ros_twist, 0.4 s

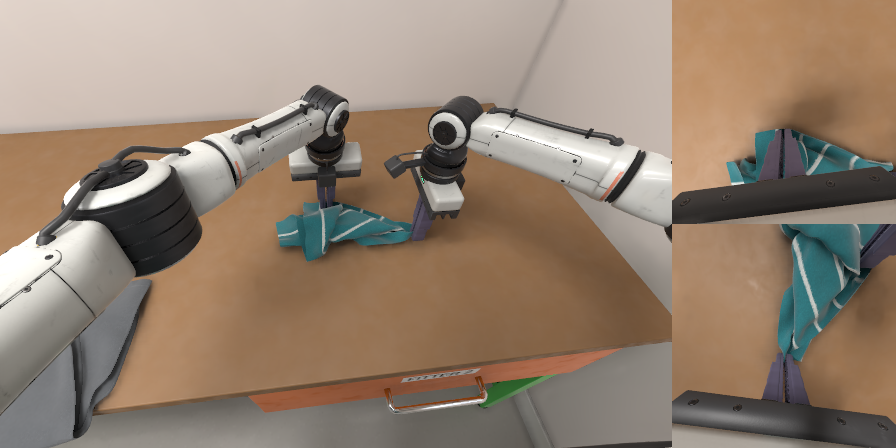R 531 -208 814, 1 1 -100, 100 2 1, 4. L 629 -22 817, 20 0 -98, 3 -100 0, 4. Base. Head -5 50. Camera 145 -6 1326, 64 -5 -77, -8 -100 0

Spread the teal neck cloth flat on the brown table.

right_twist: {linear: {x: -0.006, y: -0.002, z: 0.000}, angular: {x: -0.01, y: 0.00, z: 0.00}}
right_gripper: {position: 0.006}
left_twist: {linear: {x: 0.000, y: -0.001, z: 0.000}, angular: {x: 0.01, y: 0.01, z: 0.01}}
left_gripper: {position: 0.000}
cmd_vel: {linear: {x: 0.000, y: 0.000}, angular: {z: 0.000}}
head: {pan: 0.00, tilt: 0.00}
